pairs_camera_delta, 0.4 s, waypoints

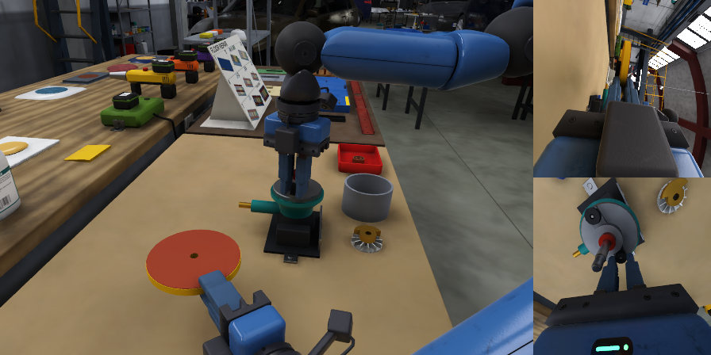R 47 16 631, -1 90 44, 87 23 -43, 18. L -65 135 449, -51 -39 76, 2 -89 -45, 10. Base. Camera 416, 1 -90 -44

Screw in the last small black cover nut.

R: position x=-3 y=-1 z=+2 rotation rx=-0.3 ry=+17.1 rz=+8.5 grip=+15 | L: position x=+0 y=+0 z=+0 rotation rx=+0.1 ry=+0.0 rz=+0.1 grip=-10 | base forward=+0 left=+0 turn_left=+0.0
